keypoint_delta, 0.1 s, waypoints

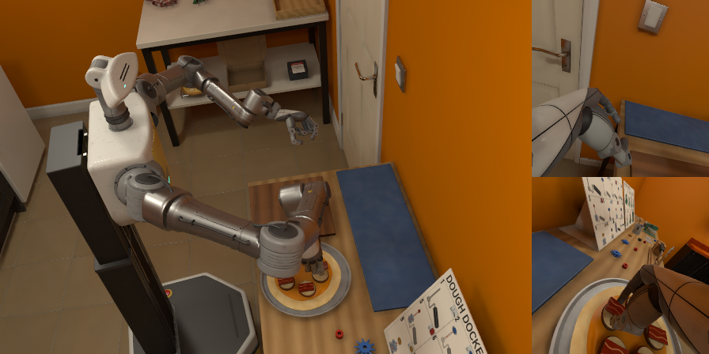R 10 1273 897, 15 99 2, 9 0 -100, 12, tips 15 30 135, 16 70 135, 7 47 78, -11 44 69. L 5 1196 1380, 32 64 -69, -91 0 -42, 17, tips 16 -27 123, 18 -74 124, 7 -47 80, -11 -43 71. Base. Camera 1330, -8 70 71, 99 12 0

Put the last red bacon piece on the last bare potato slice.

R497515498497501493497501502t500502500i500498500m499499501r500500500 L501500500503501502495501498t500500500i499500500m500500499r500500500 B500499500
